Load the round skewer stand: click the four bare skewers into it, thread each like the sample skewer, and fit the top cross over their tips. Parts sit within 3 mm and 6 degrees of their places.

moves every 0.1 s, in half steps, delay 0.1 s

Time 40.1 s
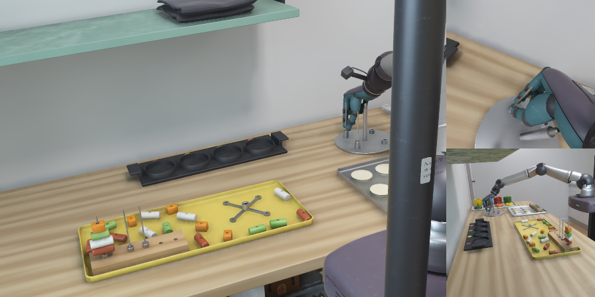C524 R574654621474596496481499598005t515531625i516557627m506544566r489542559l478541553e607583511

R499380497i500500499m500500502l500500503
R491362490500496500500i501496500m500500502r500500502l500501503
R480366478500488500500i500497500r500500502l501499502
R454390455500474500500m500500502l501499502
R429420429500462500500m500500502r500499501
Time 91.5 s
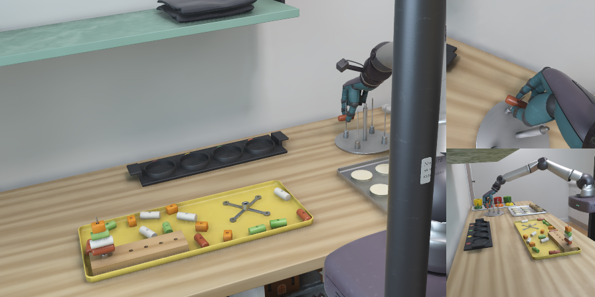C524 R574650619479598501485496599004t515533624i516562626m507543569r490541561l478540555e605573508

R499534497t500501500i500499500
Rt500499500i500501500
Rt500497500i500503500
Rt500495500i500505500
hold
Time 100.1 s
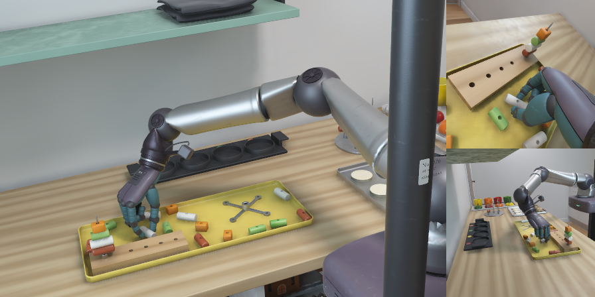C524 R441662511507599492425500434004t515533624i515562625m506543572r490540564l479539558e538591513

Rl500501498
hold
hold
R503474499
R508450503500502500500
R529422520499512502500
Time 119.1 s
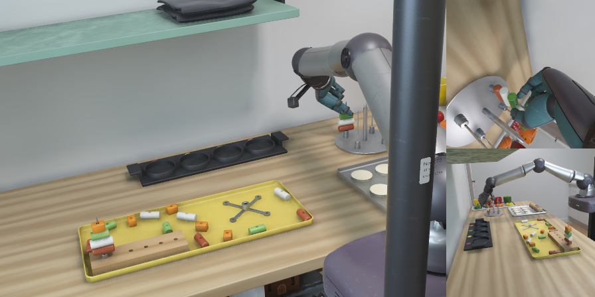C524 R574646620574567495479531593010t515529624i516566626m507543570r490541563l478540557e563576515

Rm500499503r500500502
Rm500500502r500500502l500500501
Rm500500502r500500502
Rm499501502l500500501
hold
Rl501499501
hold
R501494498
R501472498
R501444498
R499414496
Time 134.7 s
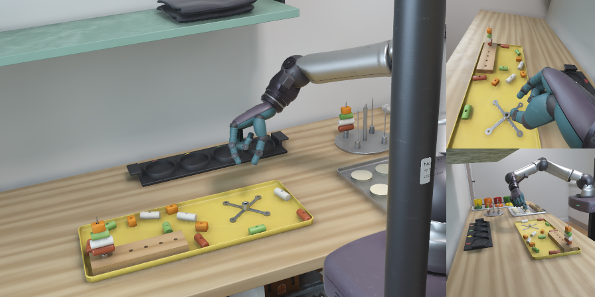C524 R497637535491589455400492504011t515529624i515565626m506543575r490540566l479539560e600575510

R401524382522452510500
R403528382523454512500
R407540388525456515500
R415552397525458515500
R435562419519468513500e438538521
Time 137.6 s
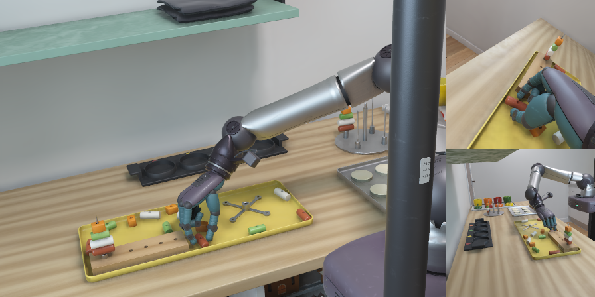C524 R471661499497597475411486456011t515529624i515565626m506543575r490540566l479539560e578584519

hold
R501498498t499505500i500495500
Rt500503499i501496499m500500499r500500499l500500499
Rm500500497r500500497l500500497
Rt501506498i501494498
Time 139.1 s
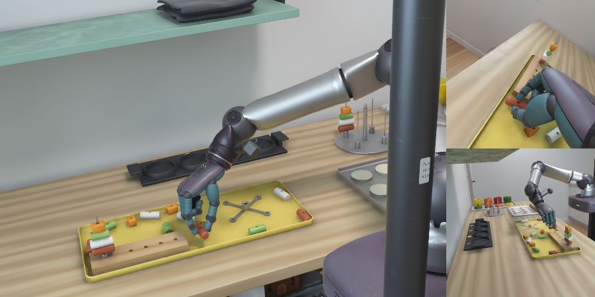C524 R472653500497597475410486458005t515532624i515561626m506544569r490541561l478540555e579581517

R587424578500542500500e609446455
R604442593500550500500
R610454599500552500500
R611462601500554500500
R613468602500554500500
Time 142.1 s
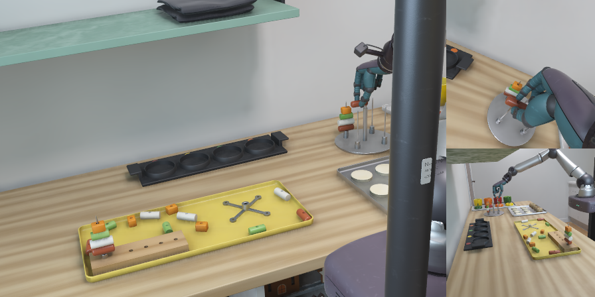C524 R579630599477597509481487597005t515532624i515561626m506544569r490541561l478540555e615553487

hold
hold
hold
R497498497
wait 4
R499502497506500502500
R496504499512500502500
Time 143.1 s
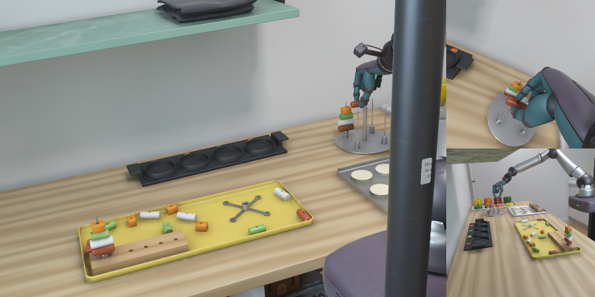C524 R578630599477597509481487597005t515532624i515561626m506544569r490541561l478540555e615553487

R497512497512500502500
R497518497
R499526497
R499536497
R499558497502500501500
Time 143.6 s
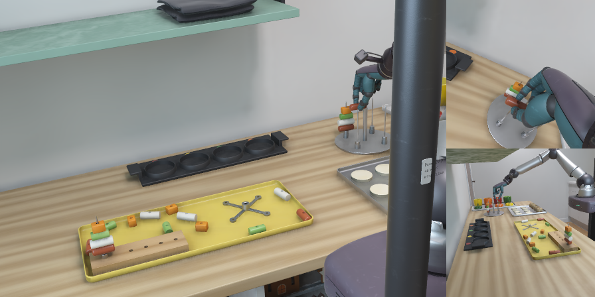C524 R578632599476596514481481596005t515532624i515561626m506544569r490541561l478540555e617554487

R499578497
R499594497
R499598497t501504499i501494498r500500499
R499582497
R499562497t500503500i500496499
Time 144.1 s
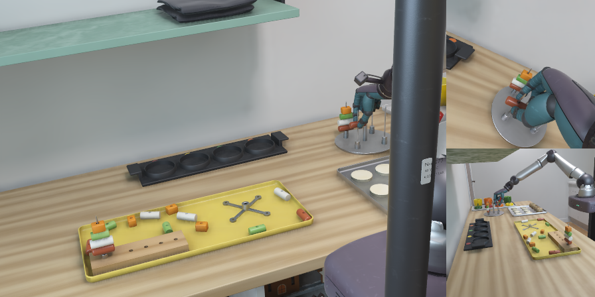C524 R578647600476596515481480596005t516533624i515561626m506544569r490541561l478540555e619561491

R499536497t500501500i500499500r500500501
Rt500499500i500501500
Rt500497500i500503500
Rt500496500i500504500
hold
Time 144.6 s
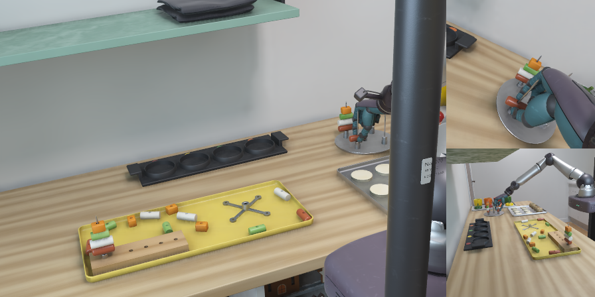C524 R578655600476596515482480596007t516531624i515562626m506544569r490541561l478540555e620565494

Rt500499500i500503500m500500502r500500502l500500502
Rt500499500l501499503
Rm500500502r500500502
Rm500500502r500500502l500499502
Ri500499500m500500502r500500502l500500502
Rm500500502
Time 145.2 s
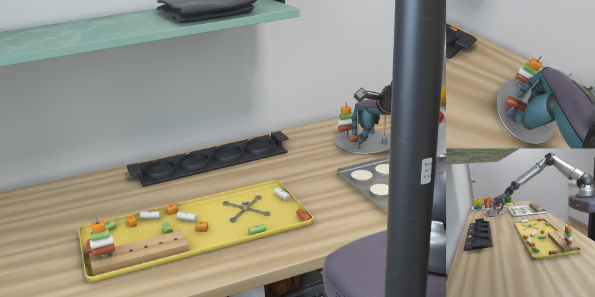C524 R578655599476596515482480596013t515527624i516567626m506544572r490541565l479539559e620565494

Rm500500502
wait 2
R501472498
R501442498
R499402497
R497376497
R487362494
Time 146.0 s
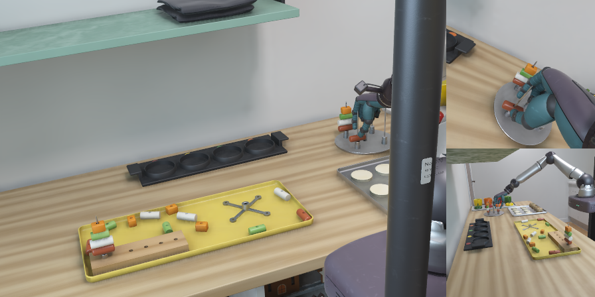C524 R578649600476596515482480596012t515527624i516566626m507544574r490541566l479540559e620562492

R475364487499502497500
R446378471499508496500
R416398456500514494500
R389422441499518491500
R377440435499520491500
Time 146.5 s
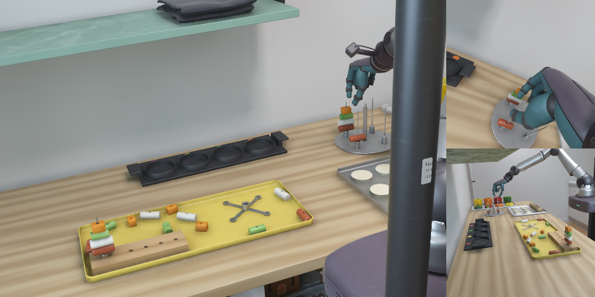C524 R572625597478596515484481597012t515527624i516566626m506544574r490541566l479540559e609546483

R372456429499520491500
R375464428500522494500e346436437
R379474427500520494500e358452434
R384482426499520496500e371466437
R384492424499520496500e380478438
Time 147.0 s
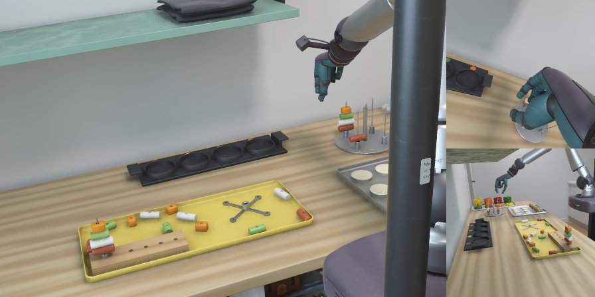C524 R548616584486598517496482598012t515527624i516566626m506544574r490541566l479540559e578530472

R384500420499520497500
R382506417501520498500
R382514413500520500500
R381522411500520500500
R381528409499520502500
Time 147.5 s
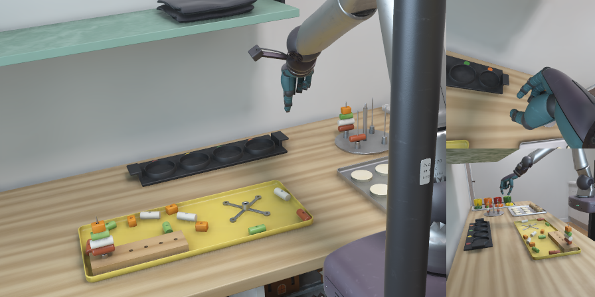C524 R525617569490598518509483598012t515527624i516566626m506544574r490541566l479540559e557527461

R382536407499518502500
R384542405499518504500
R389548405499516504500
R393552406501516504500
R395556405500514506500
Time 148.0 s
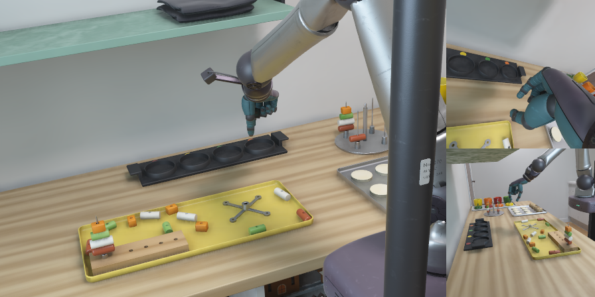C524 R502624552491598518521484596012t515527624i516566626m507544574r490541566l479540559e544529454

R397560406500514506500
R399564406499514508500
R403568408499512508500e427536484
R406576411501512509500e423542484
R413584415502512507500
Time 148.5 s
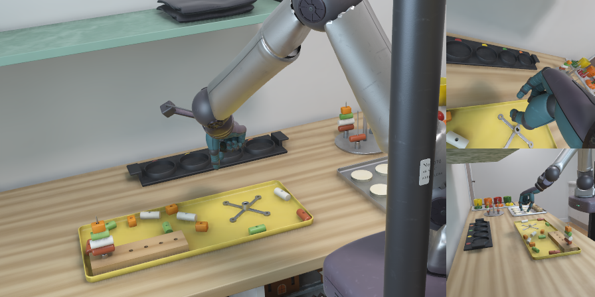C524 R482636534489598519531485594012t515527624i516566626m507544574r490541566l479540559e530534450

R429588429500510506500
R450582449
R472566469
hold
hold
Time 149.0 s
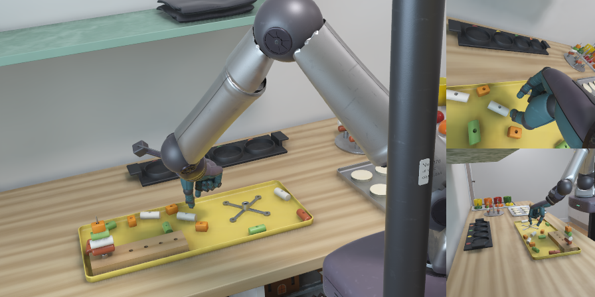C524 R468650523487597520536486592012t515527624i516566626m506544574r490541566l479540559e517543447

hold
hold
R503500499
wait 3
R504498499
hold
hold
R504498501
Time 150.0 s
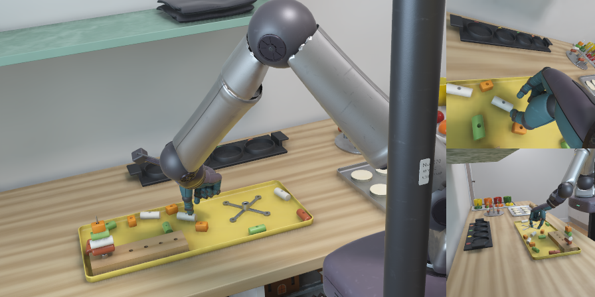C524 R467654522487597520537486592012t515527624i516566626m506544574r490541566l479540559e515544447

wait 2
R487506508501500503500
R472512514501502503500
R468524514
R475530512
R487534506
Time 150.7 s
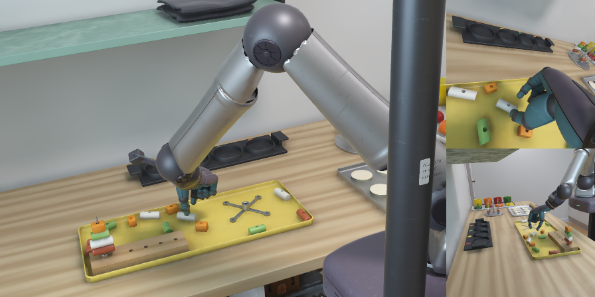C524 R464656523486597520537486592012t515527624i516566626m507544574r490541566l479540559e513547448

R497532503
R500522500
hold
hold
Rt500505500i500494500
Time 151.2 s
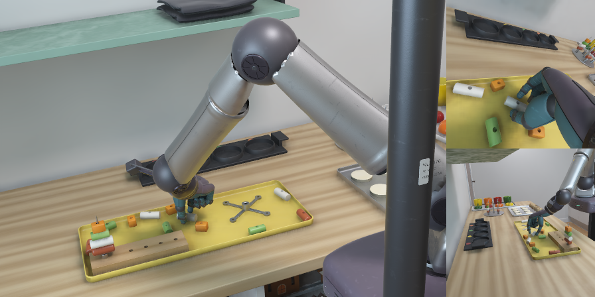C524 R463661524486597521538486592012t515527624i516566626m506544574r490541566l479540559e509551449

hold
Rt500505500i500495500
Rt500502499i501496499
Rt500504499i501494498m500500498r500500498l500500498
Rt500505499i501493498m500500497r500500497
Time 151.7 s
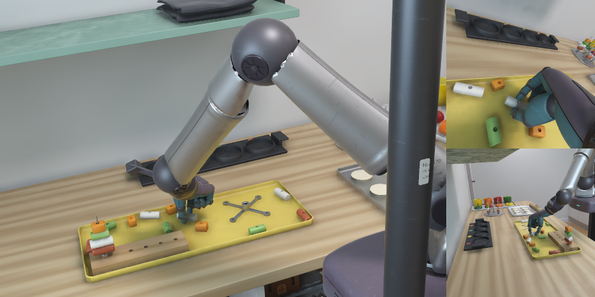C524 R463662524486597521538486592006t515531625i516561626m506544574r490541566l479540559e509551449

Rt500506499i500495499m500500497l500500497
Rm500500497r500500497
hold
hold
R504472501
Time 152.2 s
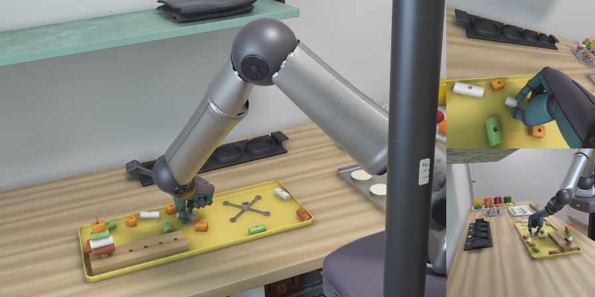C524 R463662524486597521538486592005t515532625i516559626m507544570r490541561l478540556e509551449

R509446505
R527414520501498498500t501504499m500500499
R550400538499494496500i501497499
R575398559498492495500
R593406574498490495500m500500501
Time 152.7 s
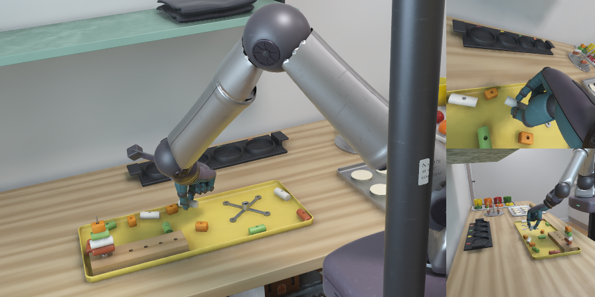C524 R465652527486597521537486592004t515532625i516559626m507544569r490541561l478540556e515545449

R603416582498488493500i500496499
R610424586498488493500t500505499m499500500
R614428588498486493500m500500499l500501499
R618432589498486493500
R619438589500486494500
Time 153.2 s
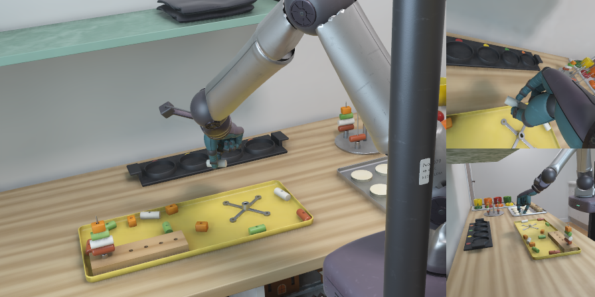C524 R484635542489598518529486595004t515532625i516560626m506544569r490541561l478540556e531534454

R622442588499486496500t501503499
R624448589501484498500i500497499
R626452588501484498500t500502499m500500501r500500501l501499501
R629458586501482498500t500504499i501496499
R632462585502482501500t500505499
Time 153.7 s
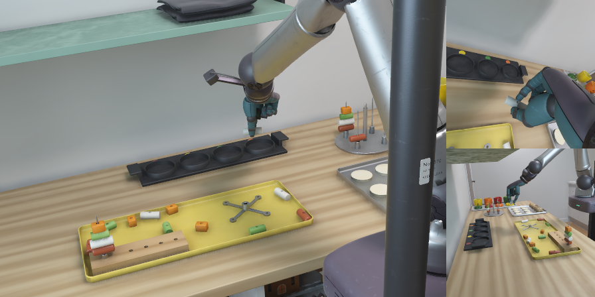C524 R507625559490598516519486597005t516532624i516559626m507544569r490541561l478540555e546529459

R634468584502480501500r499500500
R636472585501480503500m500500499r499501499l500501499
R638478583501478503500i500495499e608506556
R641484582501478504500e615514558
R644490579502478505500e623524559
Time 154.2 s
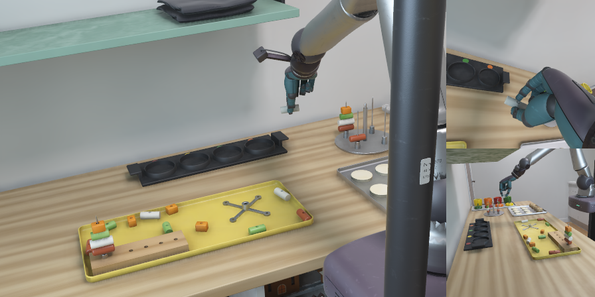C524 R532619575488598514506487599004t515532624i516560626m507544569r490541561l479540555e563528467

R646496580502478507500t501504499i501496499e638534560
R647504576502478507500t500503499i500497499m500500501l500499501
R647510576501478509500i500498499r500499501
R645524571501478509500t500502499m500500502r500499502
R634538565501478509500t500503499l501500501
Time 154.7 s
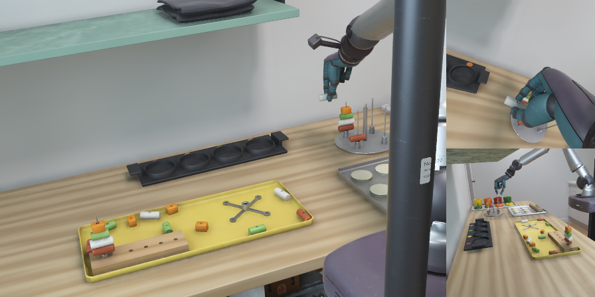C524 R559620590482598512492487599005t515532624i516560626m507544569r490541561l478540556e588535479

R606550549502484507500t501505499i501496499
R571556533502490505500i501495499m500500499r500501499l501500500
R537544515501494503500l500500499
Rm500500498
Rt500505499r500500499
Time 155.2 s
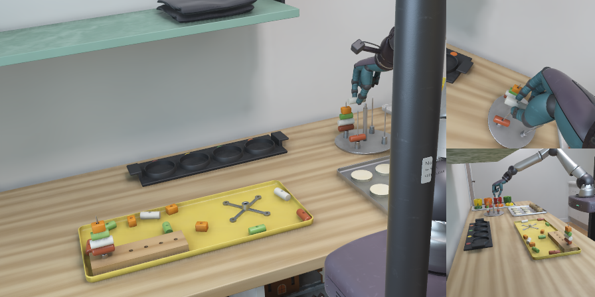C524 R578628600477597510482486597004t516532624i516560626m507544570r490541562l479540556e609549487

hold
hold
Rt500504499i500496499
Rt500503499i500497499
Rm500500501
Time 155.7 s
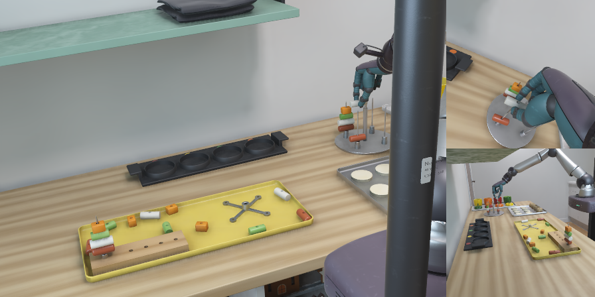C524 R578630600477597510482486597004t515532624i516559626m507544568r490541561l478540556e610550488

R499498497t500502499i500498499r500500501l501500501
R497498497t501504499i501497499
Rt501505499i501496499l501500500
Rr500500499
Rm500500499
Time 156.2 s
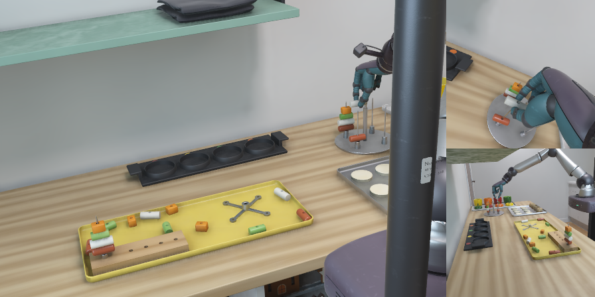C524 R578630600477597510482486597005t516532624i516560626m507544569r490541562l479540556e610550488

Ri500495499l500500499
hold
hold
R499506497504500501500
R501514496506500502500t500504499i500496499
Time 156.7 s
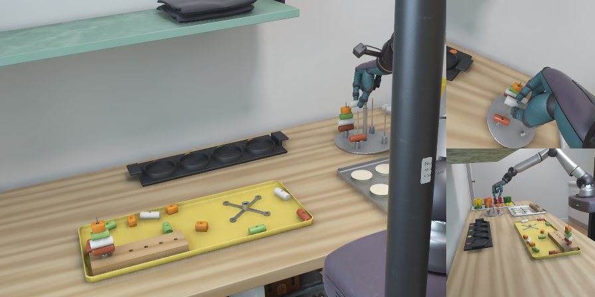C524 R578630600477597510482486597004t516532624i516559626m507544569r490541561l479540555e610550488

R501522496t500503499
R501528496i500497499m499500501l500500501
R499540497r500500501
R499558497m500500502
R499576497t501505499i501496499m500500501
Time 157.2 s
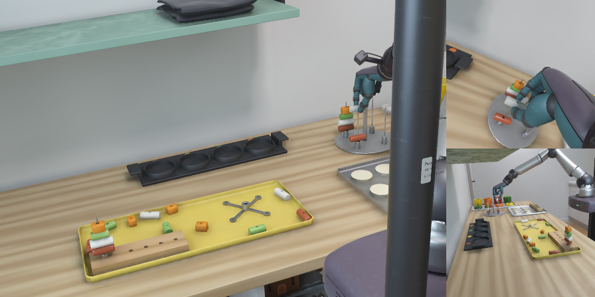C524 R578634600476596512482483597005t516532624i516559626m506544569r490541561l478540556e612552489

R499584497m500500499
R499576497t500505499i501495498r500500499l501500499
R499558497t500503499i500496499
R499536497t500501500i500499500m500500501l500501500
Rt500499500i500501500r500500501l500500501
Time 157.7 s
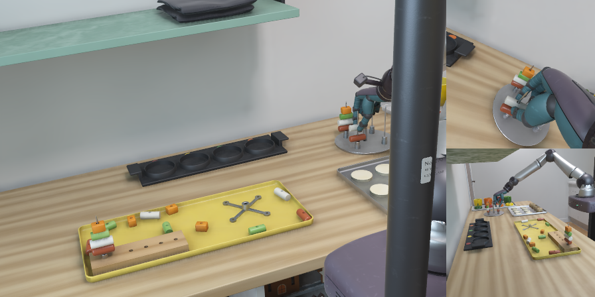C524 R578647600476596512482483597004t516532624i516559626m506544569r490541562l479540556e615559493

Rt500497500i500503500
Rt500495500i499505500
Rt500495500i499507500m500500502r500500502l500500501
Rt500498500i500504500l500500502
Rm500500502r500500502
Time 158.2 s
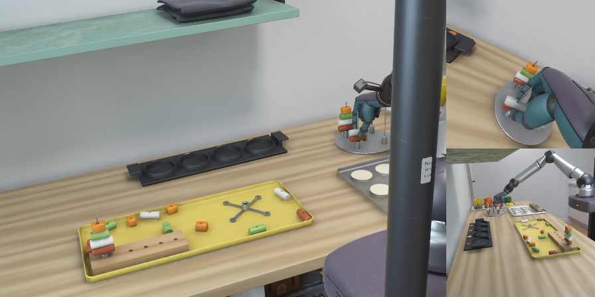C524 R578651600476596512482483597012t515527624i515565626m506544571r490541563l478540557e616561494

Rm500500502r500500502
Rl501500501
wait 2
R501470498
R501440498t500501500i500498499
R501400498t500502500
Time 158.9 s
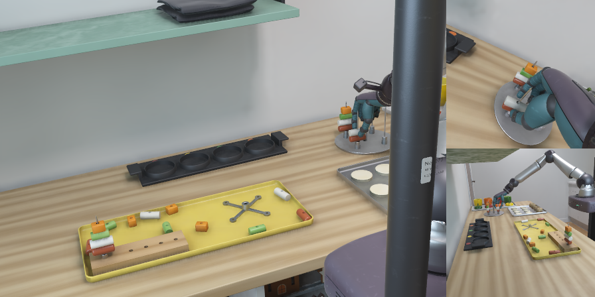C524 R578649600476596512482483597013t515527624i516567626m506544574r490541565l479539559e616560494

R496376494501502498500i499499500
R484376480498508493500
R467392461496514488500
R444428436492522480500
R429460417490530473500e331400438
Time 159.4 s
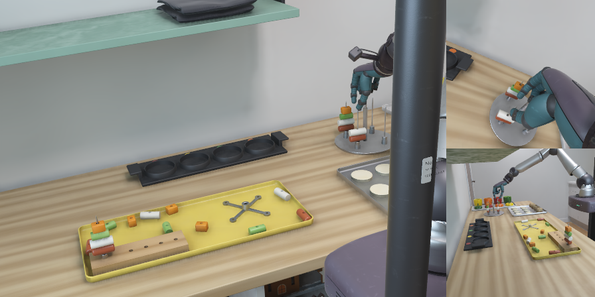C524 R575629597480597512485485598011t516529624i515565626m506544574r490541566l479539559e607547486

R417484402488532468500e316414433
R412496392488532466500e323434429
R410504387487528464500e340452430
R408510386487524464500
R406516385485518463500
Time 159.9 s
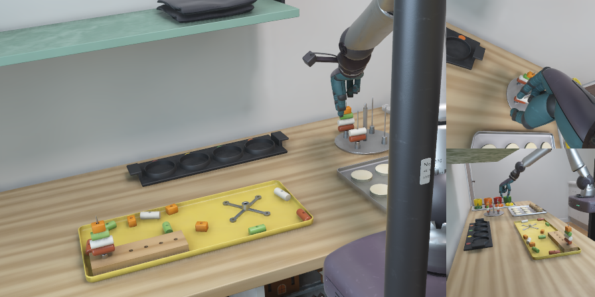C524 R559627578502600505503495600011t516529624i515565626m506544574r490541566l479539559e575531474

R405520383486512461500
R404522380484506461500
R404524380484500461500
R402526380483494463500
R402528380483490463500
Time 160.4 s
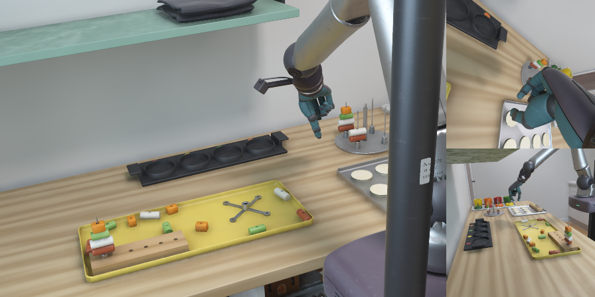C524 R541631555526596494509504600011t516529624i515565626m506544574r490541566l479539559e556528464

R402530380483484463500
R402532378484478461500
R407532377486472461500
R409534378487468464500
R416536382488464466500
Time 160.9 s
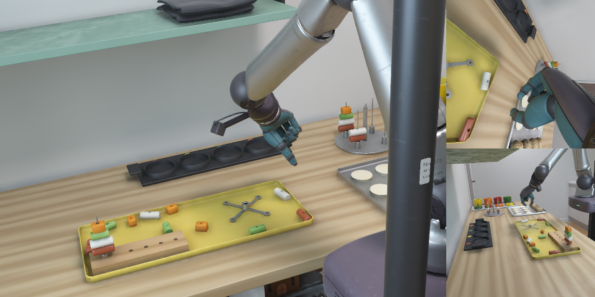C524 R523637532551585489498513599011t516529624i515565626m506544574r490541566l479539559e546530460

R420538388488460466500
R428544395489458469500
R436554402491458471500
R451564422493466477500e440532503
R468568445495476484500
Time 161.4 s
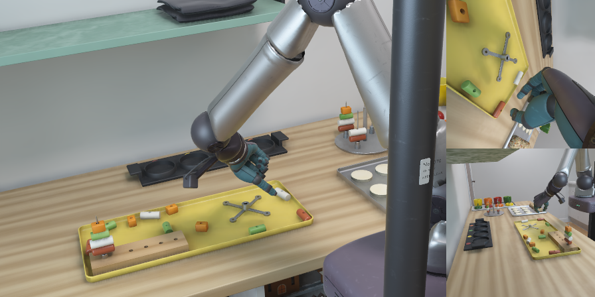C524 R509644514568573499478522595011t516529624i515565626m506544574r490541566l479539559e535533457

R483556469
hold
hold
hold
hold
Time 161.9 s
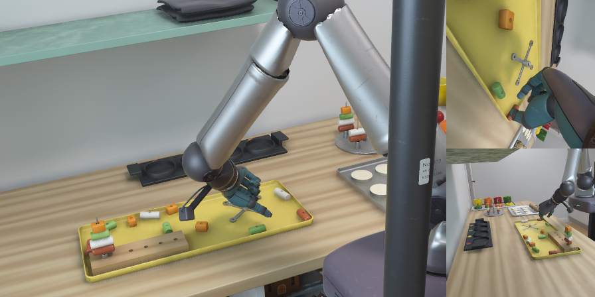C524 R505653507573568505470526592011t516529624i515565626m506544574r490541566l479539559e527538459

hold
hold
hold
R504498499
hold
hold
R504498501
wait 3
R486508493500498500500
R472518488500496500500
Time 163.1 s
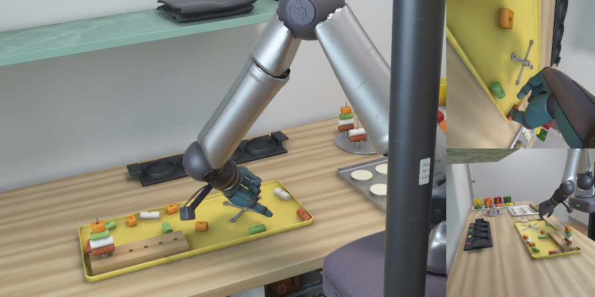C524 R506653507573568505470526592011t516529624i515565626m506544574r490541566l479539559e527538459

R471528486
R480534489
R491534495
R497532497
R501522498
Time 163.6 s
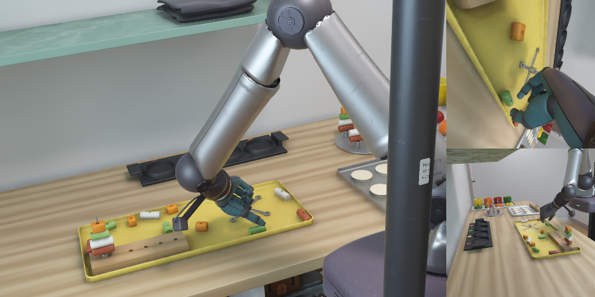C524 R501658506573568506469526591011t516529624i515565626m506544574r490541566l479539559e523542460

hold
R503504499
Rt500504500i501494500
hold
Rt499504500
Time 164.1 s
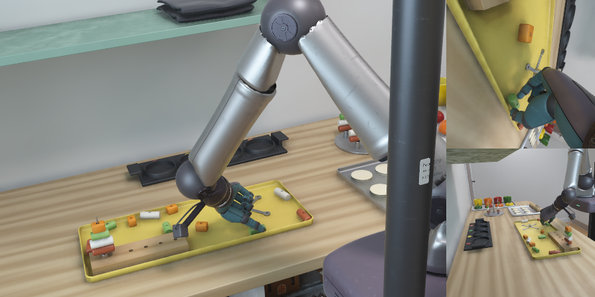C524 R501661505573568506469526591009t516530624i515564626m506544574r490541566l479539559e521543460

Rt500503499i500497499
Rt500504498i500497498m500499498r500500498l500500498
Rt500506499i500495499m500500497r500500497
Rm500500497l500500497
Ri501495499m500500497r500500497
